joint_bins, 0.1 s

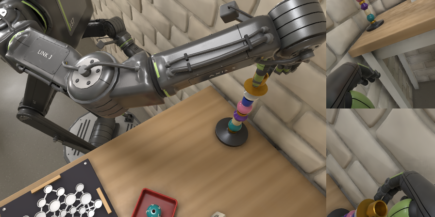R joints 99 34 -73 48 106 -85 -42, 620 -238 1169, -1 -1 -100, 50 86 -1, 26, tips 16 27 124, 23 68 125, 6 68 125, -10 40 65, -22 39 58. L joints -25 3 -31 137 -1 -61 1, 289 -7 862, 16 -28 -95, -87 41 -27, 96, tips 15 12 123, 21 -106 124, 4 -106 125, -13 -107 122, -28 -104 102. Torso joints 455. Base. Camera 435 -613 1553, -6 56 -83, 99 11 1

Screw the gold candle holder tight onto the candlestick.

128 127 128 125 129 126 126 24 128 128 128 129 127 128 128 128 128 128 128 127 128 129 127 128 128 128 128 128 128 128 255 128 128 128 128 128 128 128 128 128 128 128 128 128 128 128 128 128 128 128
